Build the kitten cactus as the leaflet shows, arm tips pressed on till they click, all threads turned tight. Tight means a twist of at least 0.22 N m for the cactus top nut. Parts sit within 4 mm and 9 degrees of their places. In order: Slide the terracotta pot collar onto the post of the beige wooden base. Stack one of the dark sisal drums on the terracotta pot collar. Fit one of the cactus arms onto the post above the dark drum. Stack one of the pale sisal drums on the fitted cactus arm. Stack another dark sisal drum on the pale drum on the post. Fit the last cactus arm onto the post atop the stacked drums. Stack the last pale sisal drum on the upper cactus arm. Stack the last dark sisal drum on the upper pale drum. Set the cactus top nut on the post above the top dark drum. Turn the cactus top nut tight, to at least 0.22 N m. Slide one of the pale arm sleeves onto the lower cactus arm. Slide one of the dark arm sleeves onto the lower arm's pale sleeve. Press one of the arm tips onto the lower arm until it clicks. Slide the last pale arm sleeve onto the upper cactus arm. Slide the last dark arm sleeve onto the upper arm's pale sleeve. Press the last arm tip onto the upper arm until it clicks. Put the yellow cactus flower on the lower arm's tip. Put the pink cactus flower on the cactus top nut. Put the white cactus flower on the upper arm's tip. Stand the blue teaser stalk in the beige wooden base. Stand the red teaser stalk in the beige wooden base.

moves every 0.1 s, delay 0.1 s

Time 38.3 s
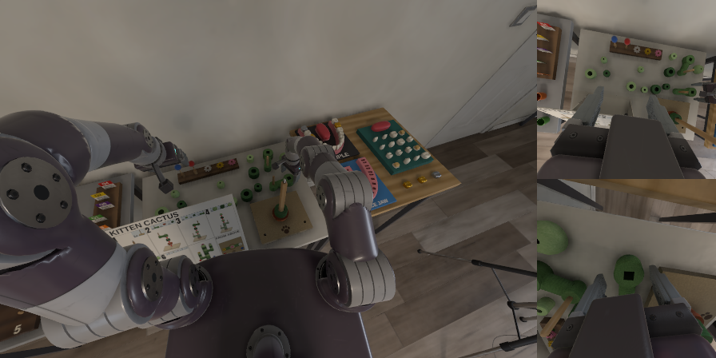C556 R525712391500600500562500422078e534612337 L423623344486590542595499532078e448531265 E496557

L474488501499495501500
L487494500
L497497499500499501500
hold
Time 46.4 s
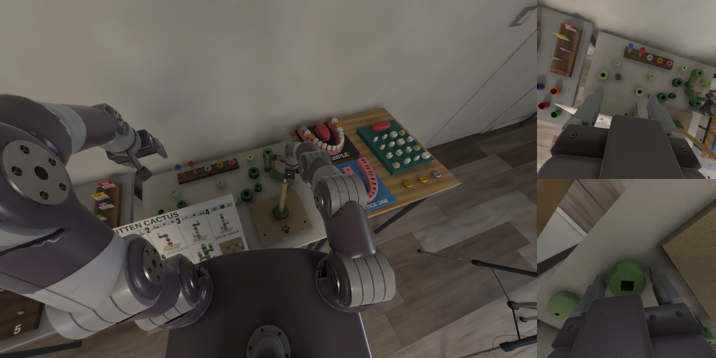C556 R525720391500600500479500402078e534619338 L411618345482591538591501541078e446531267 E496557

R502470498500497499500
R502473497500492498500
R502482497500487496500
R502492499499483495500
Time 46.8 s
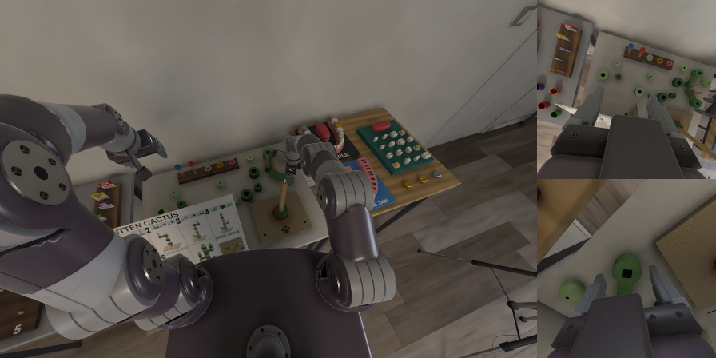C556 R526710391501600500484500401078e534608337 L411618345482591538591501541078e446531267 E496557

R502498499499482496500
R502498499500482496500
R502497499501482495500
R501496499501482495500
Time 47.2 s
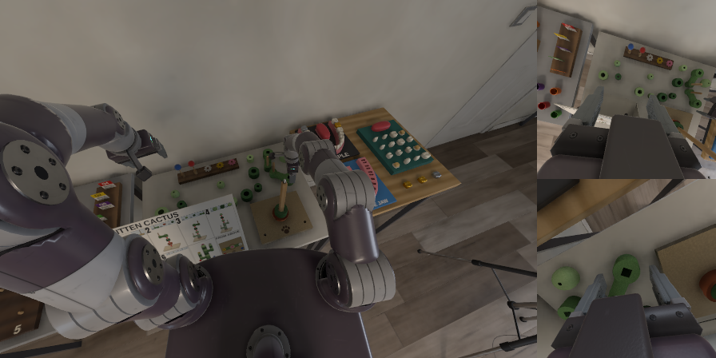C556 R527708391507600501511500401078e532606337 L411618345482591538591501541078e446531267 E496557

R501497499501482496500
R502497499501482496500
R502497500502482496500
R502497500502483496500
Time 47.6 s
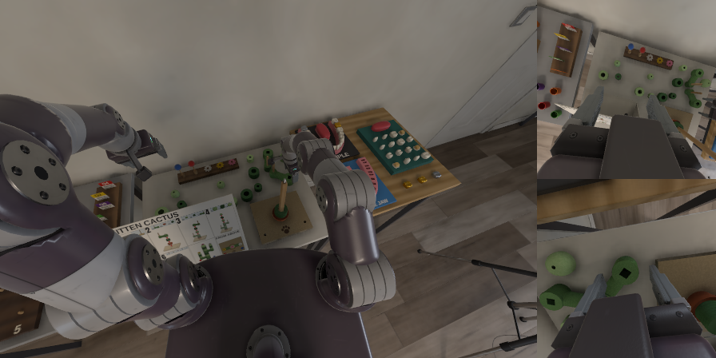C556 R527706391513599505538500407078e531604336 L411618345482591538591501541078e446531267 E496557

R501497500502483496500
R501497500503482496500
R502498499503482496500
R502497499503482497500
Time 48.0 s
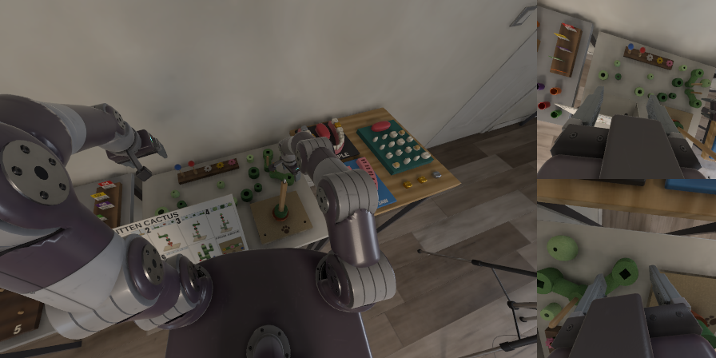C556 R528706391516598513561500421078e530602334 L411618345482591538591501541078e446531267 E496557

R502497500504483497500
R502498500504483497500
R501499499504483497500
R502499499504483497500
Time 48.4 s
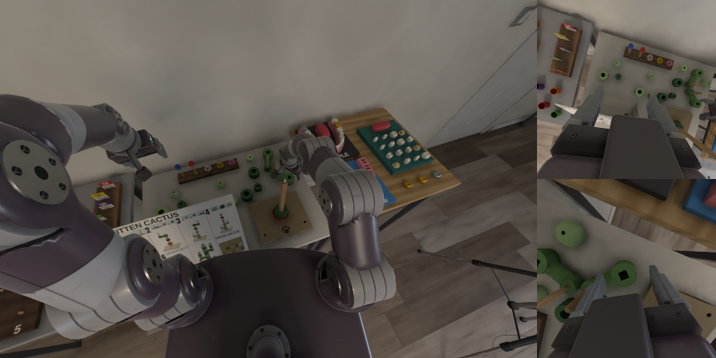C556 R528705391516596522580500440078e530599332 L411618345482591538591501541078e446531267 E496557

R502499499504482498500
R501499499505482498500
R501499499505483498500
R501498500505483498500
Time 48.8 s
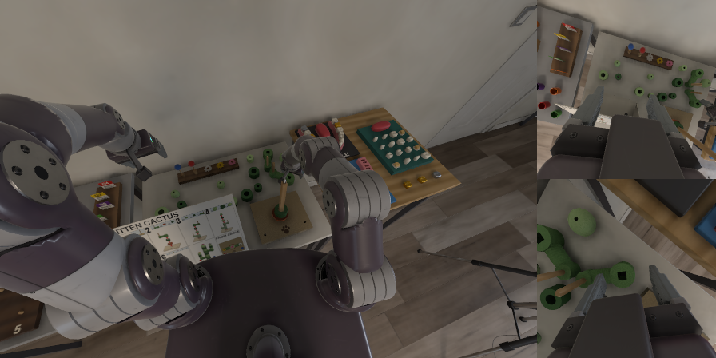C556 R529705391512594532593500464078e531597329 L411618345482591538591501541078e446531267 E496557

R501499500505483499500
R501499499506483499500
R501499499506483500500
R500499499506482500500
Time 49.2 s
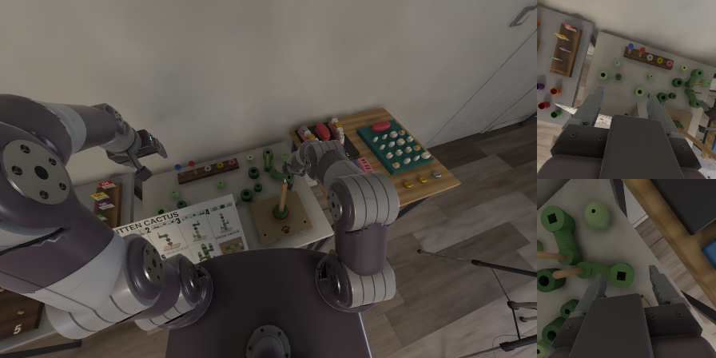C556 R529705391504591542599500489078e534597326 L411618345482591538591501541078e446531267 E496557

R500500498506482500500
R500500498506483500500
R499500498506483501500
R499500499505483502500
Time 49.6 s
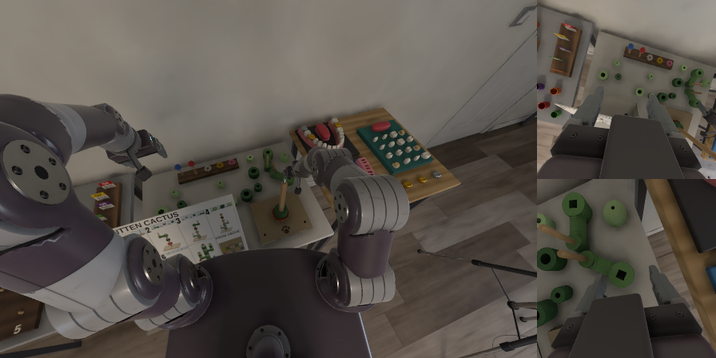C556 R529705391492587549599500516078e538599322 L411618345482591538591501541078e446531267 E496557

R499501499505484502500
R498501499506484502500
R498501499506483502500
R498501500506483503500
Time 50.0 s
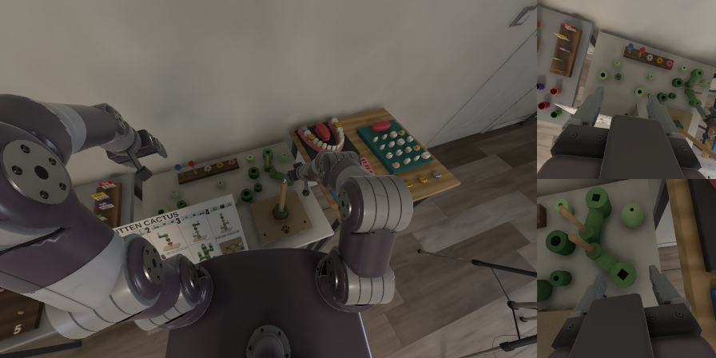C556 R528706391476582552591500541078e543601322 L411618345482591538591501541078e446531267 E496557

R497501500505483504500
R497501499504484504500
R497501499504485503500
R497501499504487503500
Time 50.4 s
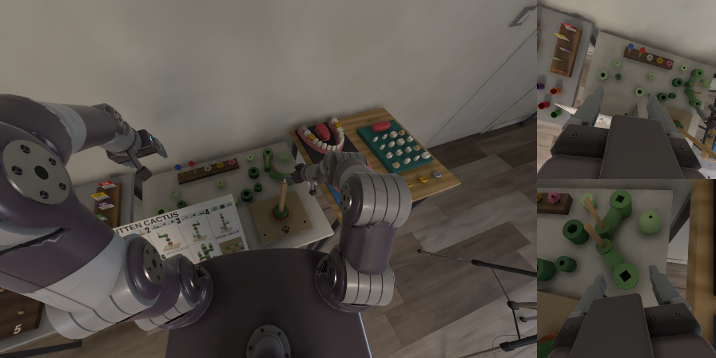C556 R526707391459577550578501563078e548604325 L411618345482591538591501541078e446531267 E496557

R495505502503491502500
R494509504501496501500
R496507503
hold
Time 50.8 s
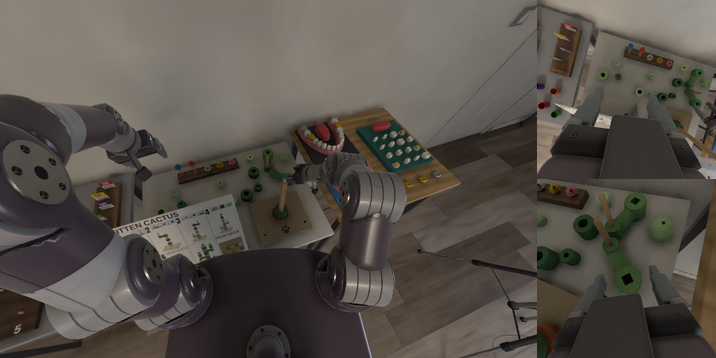C556 R524709392450573546568501573078e550609327 L411618345482591538591501541078e446531267 E496557

hold
hold
hold
R500499499
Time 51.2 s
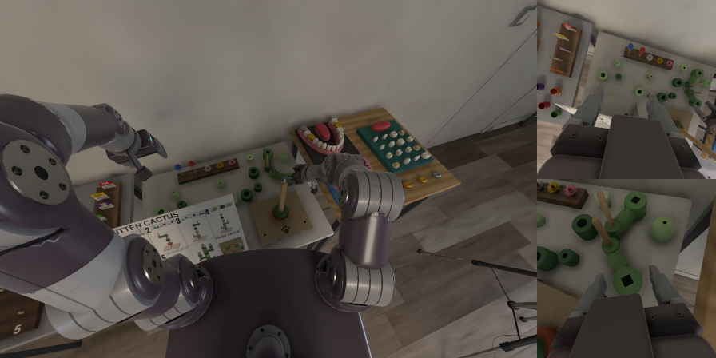C556 R524710393450573546568501573078e550609328 L411618345482591538591501541078e446531267 E496557

hold
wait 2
R500501499
R499504499
R499505499
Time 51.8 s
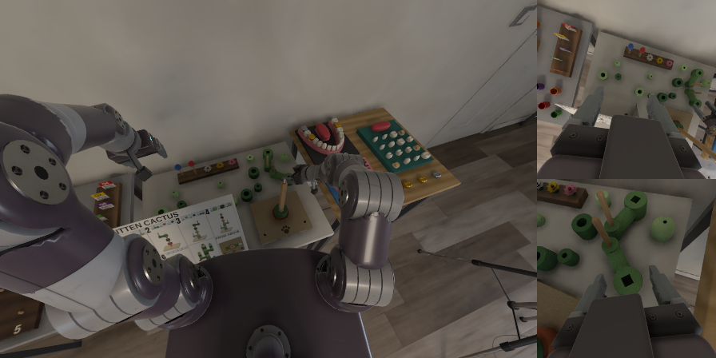C556 R524710393450573546568501573078e550610328 L411618345482591538591501541078e446531267 E496557

R499505499501499500500
R499505499
R499504500
R499504499
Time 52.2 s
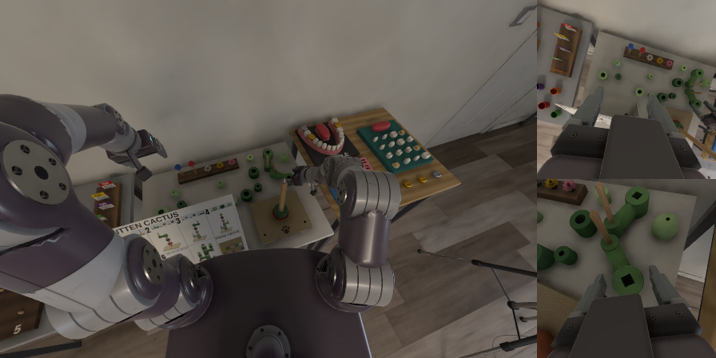C556 R523713392450573546568500574078e550612328 L411618345482591538591501541078e446531267 E496557

R500505499
R500504500
R500504499
R500505499
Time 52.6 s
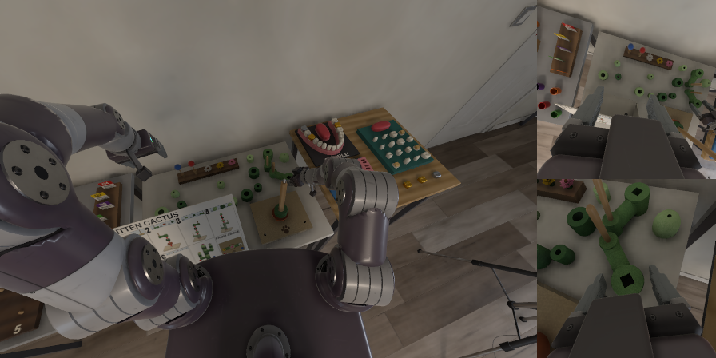C556 R523715393450573546568500574078e550615328 L411618345482591538591501541078e446531267 E496557

R500505499
R500505499
R501504499
R501504499
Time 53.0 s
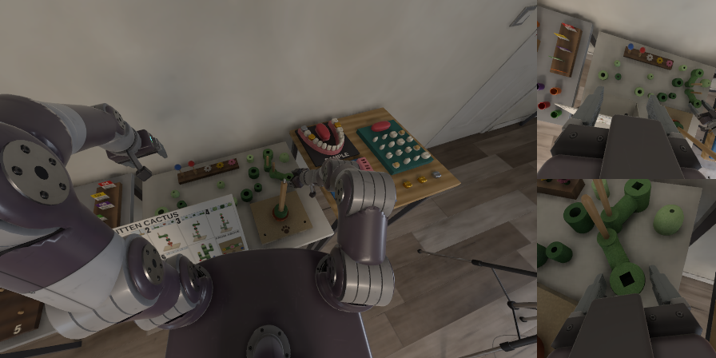C556 R523718392450573546568500574078e550617328 L411618345482591538591501541078e446531267 E496557

R500504499
hold
R500500499
R500500499500500500460
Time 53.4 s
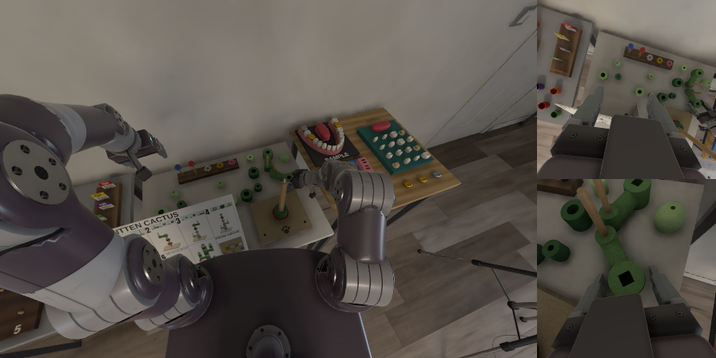C556 R523720392450573546568500574078e550619328 L411618345482591538591501541078e446531267 E496557

R500499499500500500460
R500499499500500500460
R500499499500500500490
R500499499500500500490
R500499499500500500490
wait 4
R500487499
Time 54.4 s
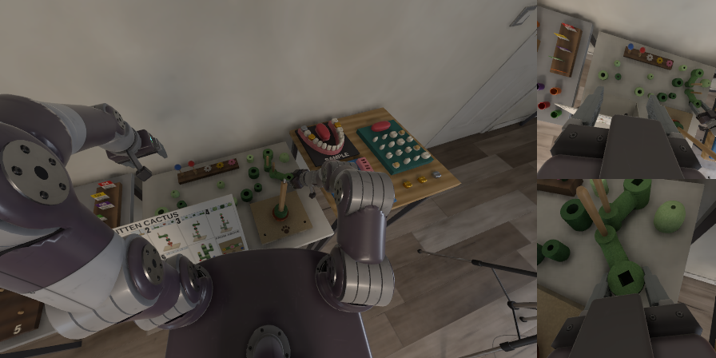C556 R523720392450573546568500574056e550619329 L411618345482591538591501541078e446531267 E496557

R500474500
R499460501
R498451500
R496447501e497457492 Le501500501
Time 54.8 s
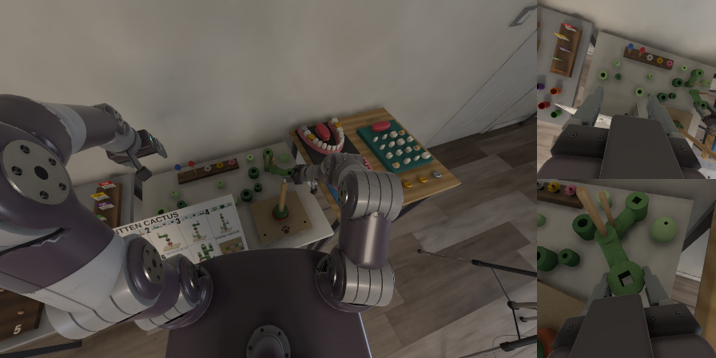C556 R523707392450573546568500573056e550609328 L411618345482591538591501541078e446531267 E496557

R494446502
R492446503
R490446502
R489447497
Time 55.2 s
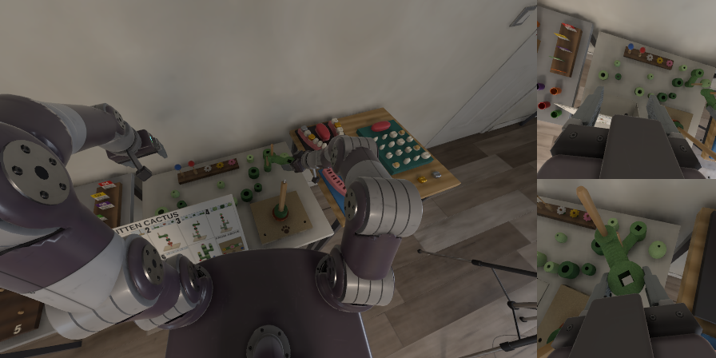C556 R521685394450573546568500573056e548590324 L411618345482591538591501541078e446531267 E496557

R490448490500498501500
R490450483500493501500
R491454478500488500500
R492460473499484500500
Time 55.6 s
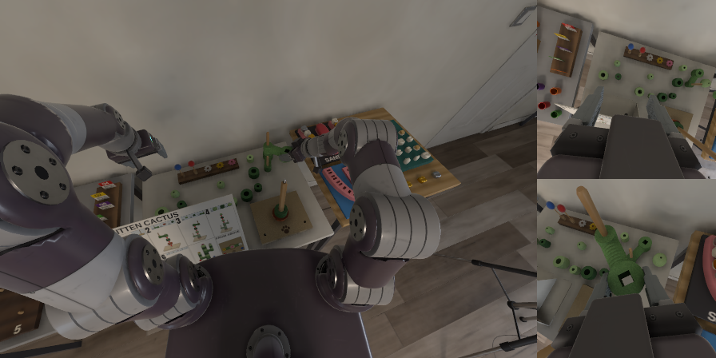C556 R516664389447573543563500577056e546572317 L411618345482591538591501541078e446531267 E496557

R493462468499482500500e503474481
R494465465500481501500e502479479
R494468463500481501500
R495470461500481500500
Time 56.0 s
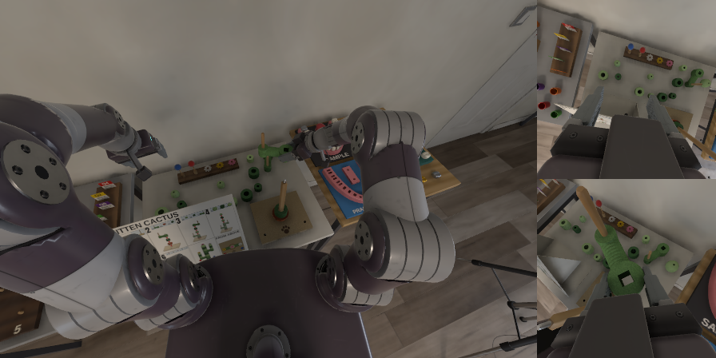C556 R513648375438573528541500591056e547561309 L411618345482591538591501541078e446531267 E496557

R495473459499481500500
R496476457499481500500
R497479458500481500500
R498484459500483500500
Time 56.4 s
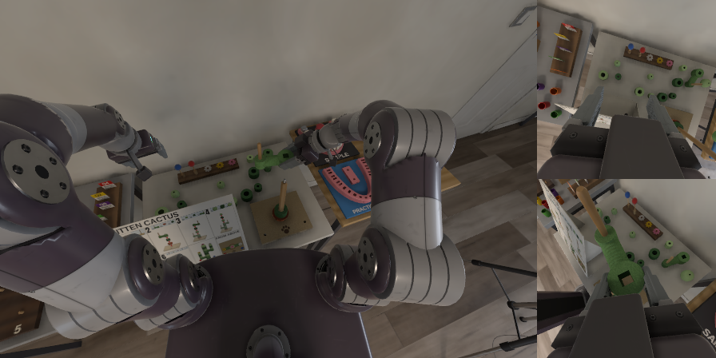C556 R512638358433573510515500599056e547553300 L411618345482591538591501541078e446531268 E496557

R499490462499486501500e500487489 Le500501500
R500495471499491501500e500488492
R500498481e500490495 Le500500500
R500498490
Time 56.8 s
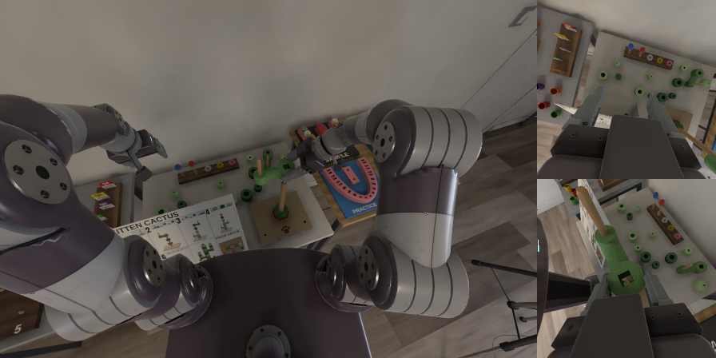C556 R511635345432573499498500600056e547547294 L411618345482591538591501541078e446532268 E496557

R500499496
hold
hold
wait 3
R500504498
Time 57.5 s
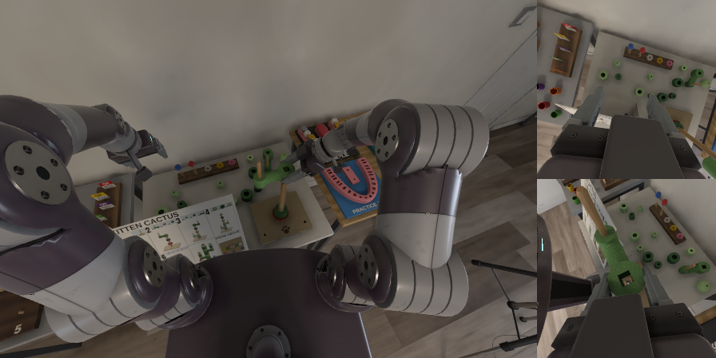C556 R511635343432573498498501600056e547546293 L411618345482591538591501541078e446532268 E496557

R500510497501501501500
R500514497e501502509 Le500501500
R500515498
R500516500
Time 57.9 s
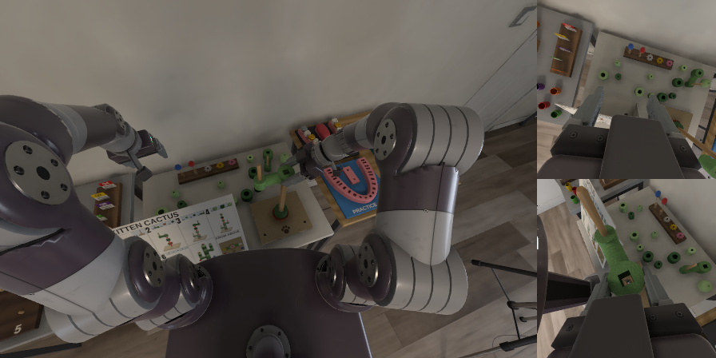C556 R511638342431572499499500600056e547547295 L411618345482591538591501541078e446532268 E496557

R500518499
R500526499
R501535499
R501542500
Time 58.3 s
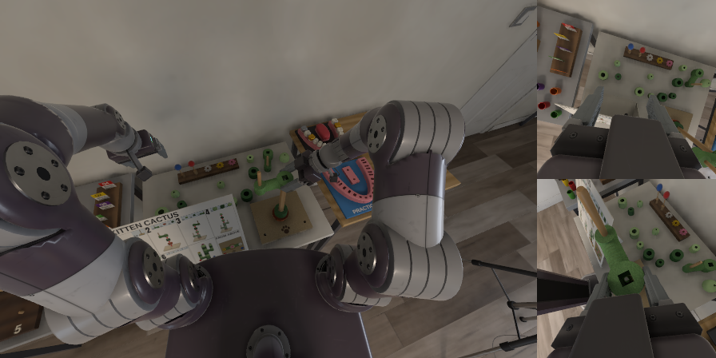C556 R511648342431572499499500600056e548551301 L411618345482591538591501541078e446532268 E496557

R501545500
R501546500
R501546500
R501546500
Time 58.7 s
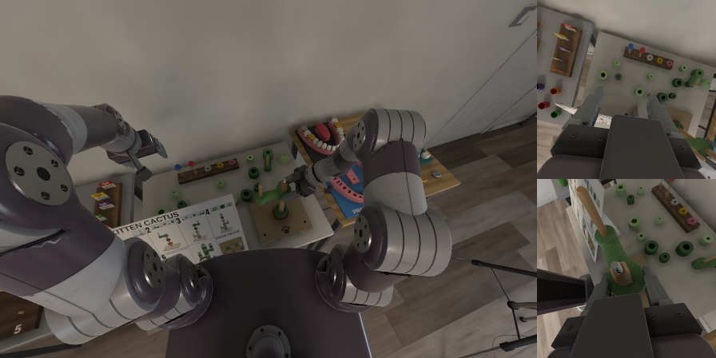C556 R511667342431572499498500600056e549563312 L411618345482591538591501541078e446532267 E496557

R501546500
R501543500
R501538500
R501527500
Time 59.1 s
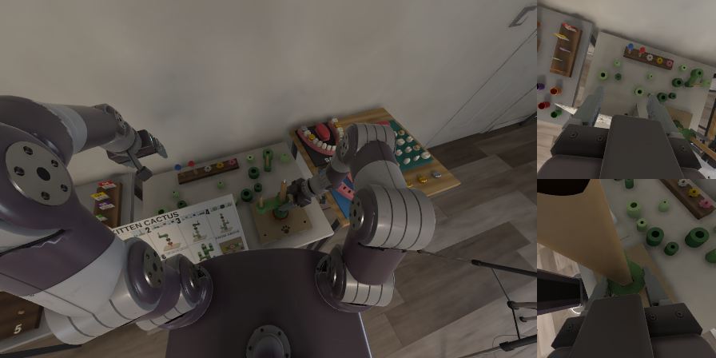C556 R511688342431572499498500600056e550580322 L411618345482591538591501541078e446532268 E496557

R501515500
R501506500
hold
hold
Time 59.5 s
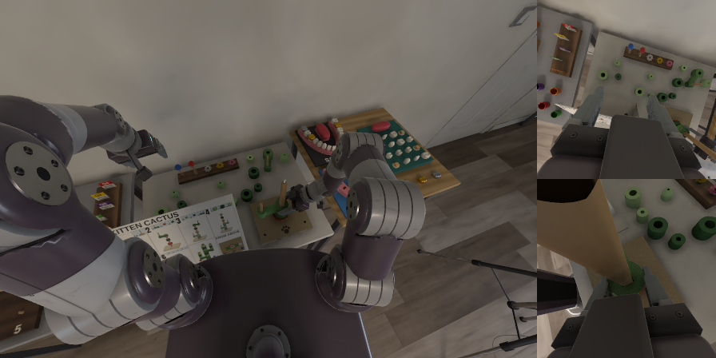C556 R511696342431572499499500600056e550587324 L411618345482591538591501541078e446532268 E496557

R501499500
R501501500
R501503500
R501504500
R501505500
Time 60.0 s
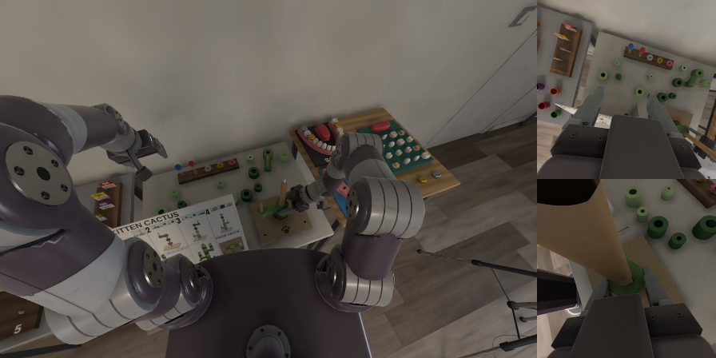C556 R511697342431572499499500600056e550588325 L411618345482591538591501541078e446532268 E496557

R501505500
R501499500
hold
hold
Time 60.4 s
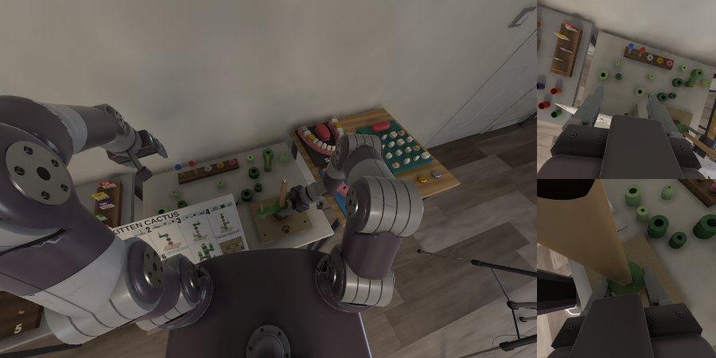C556 R511698342431572499499500600056e551589326 L411618345482591538591501541078e446532268 E496557

hold
hold
hold
R501499500501500500522
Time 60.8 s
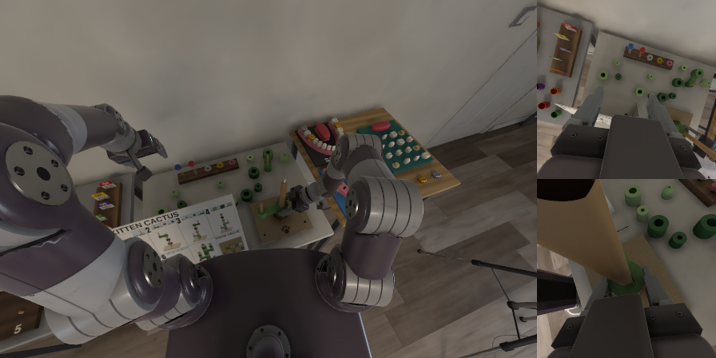C556 R511698342431572499499500600056e550589325 L411618345482591538591501541078e446532268 E496557

hold
hold
hold
hold
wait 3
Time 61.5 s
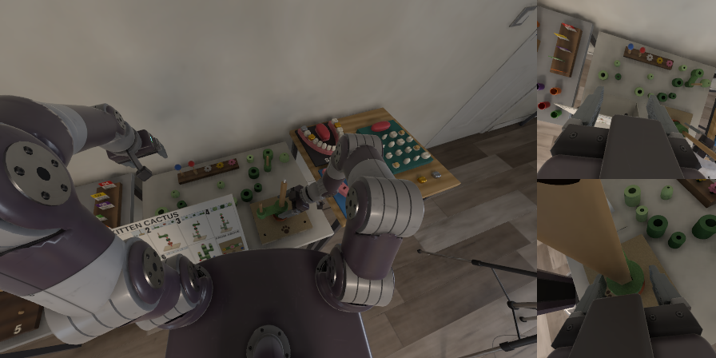C556 R511698342431572500499499600078e550589325 L411618345482591538591501541078e446532267 E496557

hold
R500500498
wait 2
R509490499 L497507499501497498500
R517482499500501500500 L494515500502493495500
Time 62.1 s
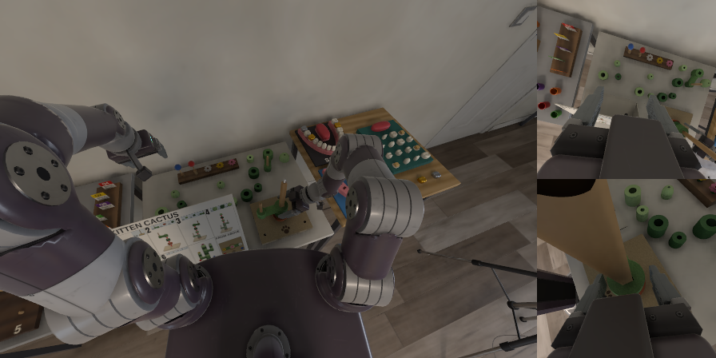C556 R511697342431572499499499600078e550589325 L410618345482591538591500542078e446532267 E496557

R522478501500505500500 L492524500503489493500
R523478503500509499500 L489531500503486492500
R520483503499513498500 L486534500503484493500
R515489503499516498500 L485535501504484494500
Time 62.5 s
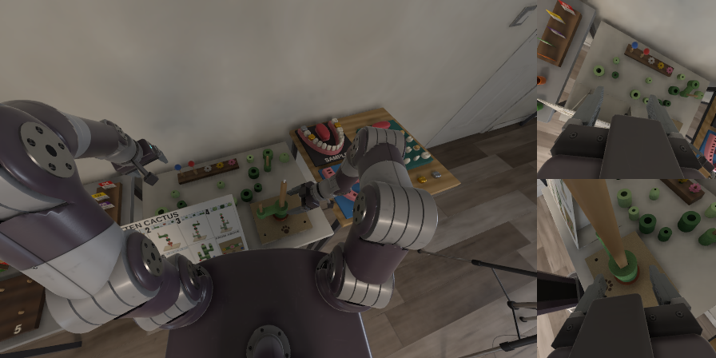C556 R520689343432573506508499600078e556581321 L406630346485591538581489557078e441533274 E496557

R513492504499518497500 L485538500503483495500
R512493504499517497500 L485538500502483496500
R512493503499516498500 L485535500502484498500
R512493503500514498500 L486532500502485499500
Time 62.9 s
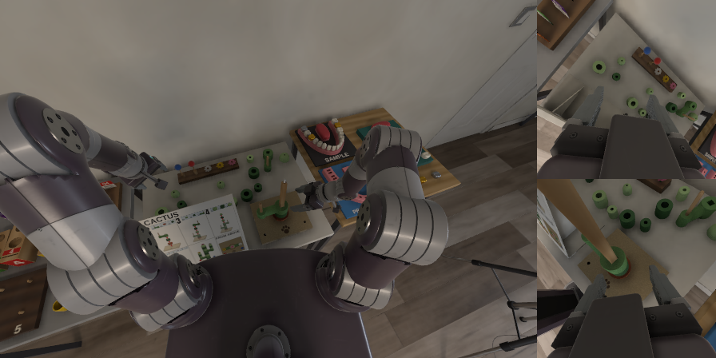C556 R526685345439576522534500594078e558575315 L400647346482591537564482575078e434539286 E496557

R512493503500514498500 L486533500501486500500
R514494503499516498500 L484538500500485502500
R515493505498517498500 L482542500498483504500
R516493505498518497500 L480544499497483506500
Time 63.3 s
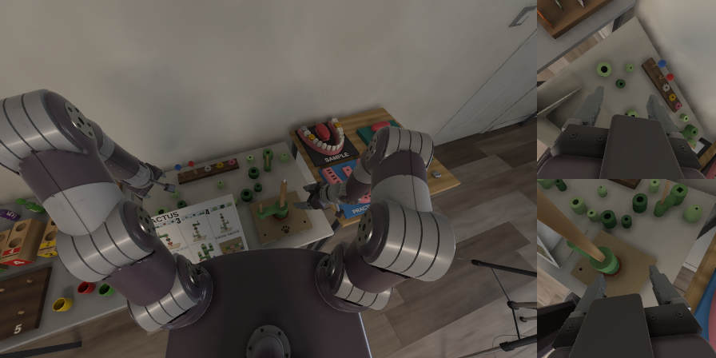C556 R532683347448578535555500584078e558571310 L393663347473591533546482587078e426546299 E496557

R516493504498518497500 L481543498497484508500
R517493503498518498500 L482541498497484509500
R518493503498518498500 L482540499497485510500
R518493504497517498500 L483539499497486511500
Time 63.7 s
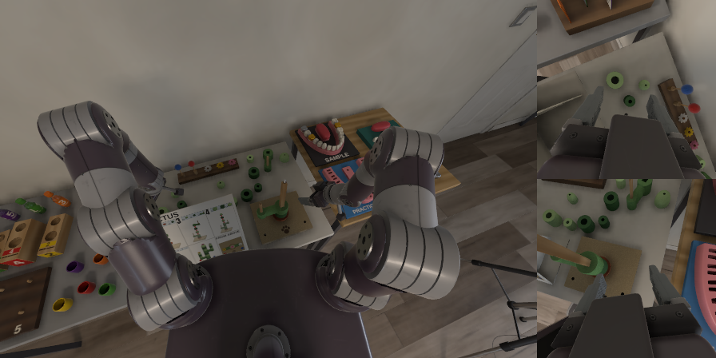C556 R539680349462581545575500566078e557567305 L385681346457588519525491596078e420562315 E496557

R518492504497517498500 L484539499497486512500
R519492505497518498500 L485538499497487512500
R518493504497518498500 L486535499497488512500
R518492503497518498500 L488534498498488511500
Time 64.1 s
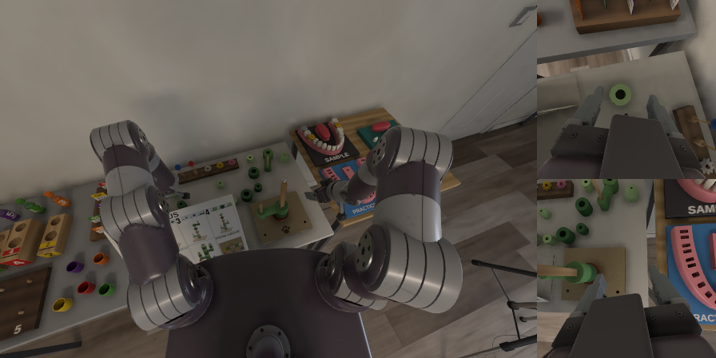C556 R547677351477584549590500543078e555563301 L377699346440580504506499600078e419582326 E496557

R519492502497518499500e498492497 L491529499499490509500
R519492503497518499500e499492500 L495522499
R519493503497518499500e498494498 L499514500500499502500
R518493502497517500500e497496494 L500506500
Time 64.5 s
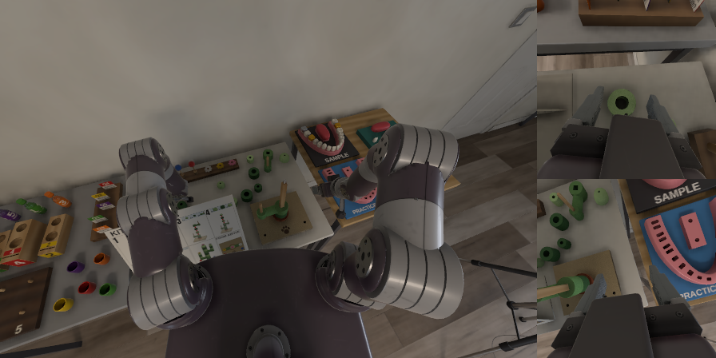C556 R555675352492587549598500517078e554560299 L374711345432574495494501600078e420600332 E496557

R519492502497518500500
R519491502496518499500
R518492502496518500500
R517492503497517500500
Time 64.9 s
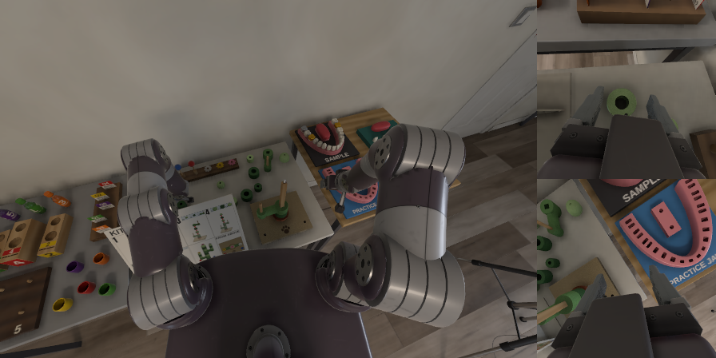C556 R563671354505589545600499490078e553558296 L374711346432573496494501600078e420601332 E496557

R517492502498515500500
R518491501498510500500
R516492502499505500500
R509496502
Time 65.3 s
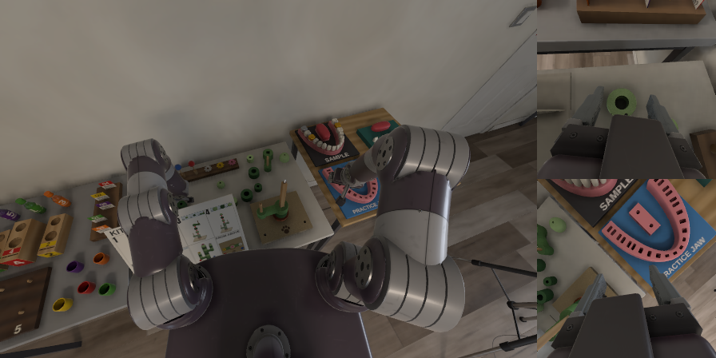C556 R571667355512591540596499472078e553557295 L374711346432573496495501600078e420601332 E496557

hold
hold
hold
hold
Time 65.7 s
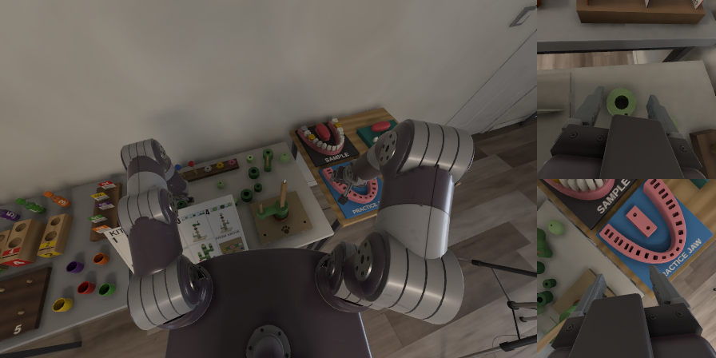C556 R572667355513591540596499471078e554556296 L374711346432573496495501600078e420601332 E496557

hold
hold
hold
L501499499
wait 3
L500500498
L500501496
L500502495
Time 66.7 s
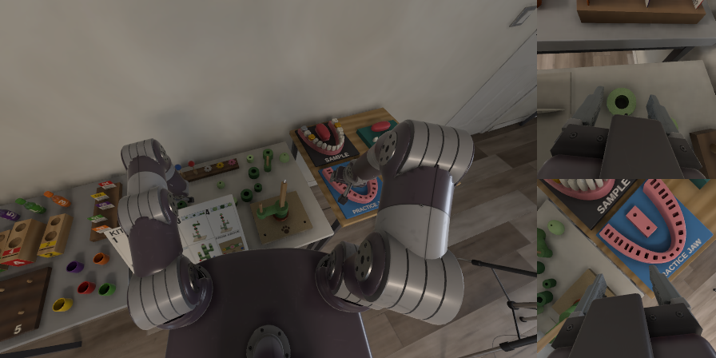C556 R572667355513591540596499471078e554556296 L374711345432573496494501600078e420601332 E496557

L501503497
L501504498501500500500
L500505499
L500505499
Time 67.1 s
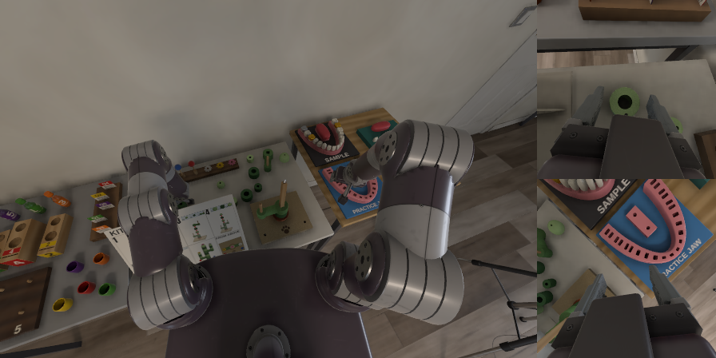C556 R572667355513591540596499471078e554556296 L374713344432573496494500600078e420603332 E496557

L500504499
L500504500
L500505500
L501505499
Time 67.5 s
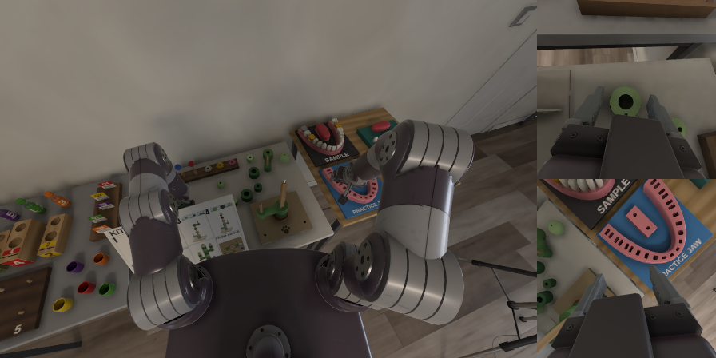C556 R572667355513591540596499471078e554556296 L374715344432573496494500600078e420605332 E496557

L501505499
L500505499
L500505499
L500504500
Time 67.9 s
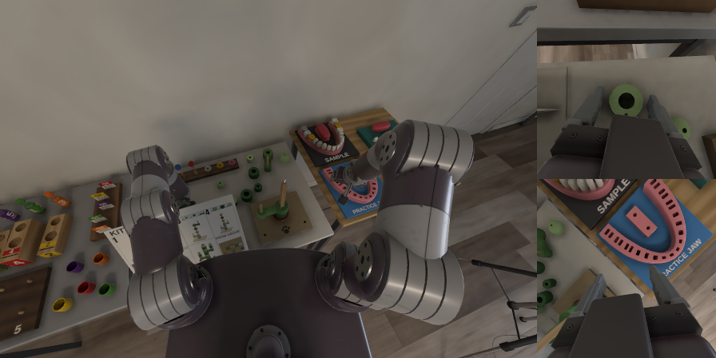C556 R572667355513591540596499471078e554556296 L374718344432573496494500600078e420608332 E496557

L501504500
L501503499
hold
hold
